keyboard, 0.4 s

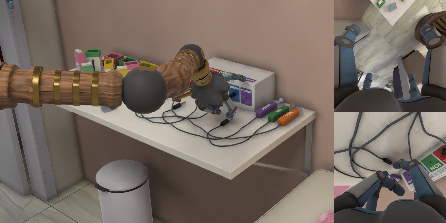R 123 851 1661, 35 86 37, 59 -50 63, 85, tips 0 35 122, 22 1 179, 0 139 161, -22 0 179. L -707 539 2120, 0 100 0, 72 0 -69, 195, tips 0 110 179, 110 0 179, 0 -110 179, -110 0 179. Base. Camera 1783, -3 45 89, 100 7 0

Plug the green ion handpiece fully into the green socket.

R> f11 w1 i1 j1 L> w1
